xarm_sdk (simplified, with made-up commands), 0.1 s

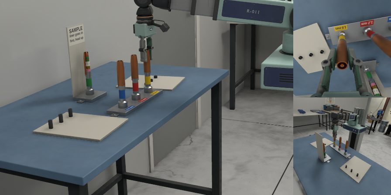R 604 166 998, 0 0 -100, 16 99 0, 26. Camera -205 1782 1388, 43 -85 -29, -90 -44 -5
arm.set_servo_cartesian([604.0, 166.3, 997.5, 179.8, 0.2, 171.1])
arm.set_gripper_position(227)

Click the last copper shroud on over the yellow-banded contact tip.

arm.set_servo_cartesian([604.0, 166.3, 1001.5, 179.8, 0.2, 171.1])
arm.set_gripper_position(335)
